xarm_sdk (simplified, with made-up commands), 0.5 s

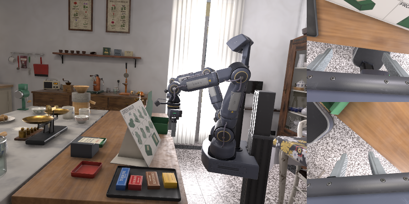R 463 -403 148, 0 1 -100, 86 -51 0, 45. L 334 349 152, 0 -1 -100, 30 -95 1, 110. Base. Camera 157 1449 463, 25 -96 -15, -96 -26 6
right.set_servo_cartesian([463.2, -402.9, 147.8, -179.8, -0.2, 59.4])
right.set_gripper_position(349)
left.set_servo_cartesian([334.1, 348.9, 151.7, 179.6, 0.0, 17.6])
left.set_gripper_position(849)
base.move(0.0, 0.0, 0.0)

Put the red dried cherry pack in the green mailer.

right.set_servo_cartesian([463.5, -402.8, 147.7, -179.8, -0.2, 59.4])
left.set_servo_cartesian([321.9, 502.2, 155.1, 179.8, -0.3, 28.1])
base.move(0.1, 0.1, 0.0)
